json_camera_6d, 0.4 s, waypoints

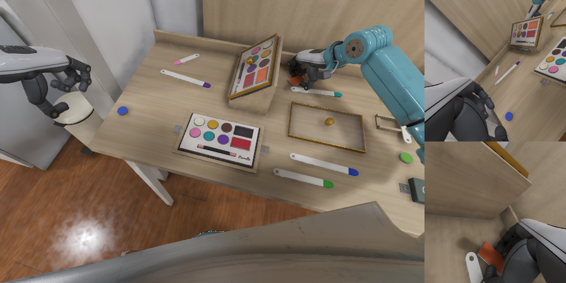R 275 -194 645, 0 48 88, -43 -79 43, 15, tips 17 25 106, 17 67 107, 6 44 74. L -267 -80 391, 0 48 88, -40 80 -44, 21, tips 17 -22 106, 17 -72 108, 6 -43 74. Base. Camera 466, 0 -48 -88
{"right": {"position": [0.275, -0.194, 0.645], "rotation": [-0.903, 0.378, -0.206, -0.430, -0.792, 0.433], "gripper": 0.015, "thumb": [0.017, 0.025, 0.106], "index": [0.017, 0.067, 0.107], "middle": [0.006, 0.044, 0.074]}, "left": {"position": [-0.267, -0.080, 0.391], "rotation": [0.916, 0.350, -0.196, -0.402, 0.803, -0.441], "gripper": 0.021, "thumb": [0.017, -0.022, 0.106], "index": [0.017, -0.072, 0.108], "middle": [0.006, -0.043, 0.074]}, "base": [0.000, 0.000, 0.000]}

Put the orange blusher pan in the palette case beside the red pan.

{"right": {"position": [0.275, -0.196, 0.641], "rotation": [-0.903, 0.378, -0.206, -0.430, -0.790, 0.436], "gripper": 0.000, "thumb": [0.018, 0.030, 0.105], "index": [0.018, 0.061, 0.106], "middle": [0.006, 0.044, 0.069]}, "left": {"position": [-0.267, -0.081, 0.391], "rotation": [0.916, 0.350, -0.196, -0.402, 0.802, -0.441], "gripper": 0.021, "thumb": [0.017, -0.022, 0.106], "index": [0.016, -0.072, 0.107], "middle": [0.006, -0.044, 0.073]}, "base": [0.000, 0.000, 0.000]}
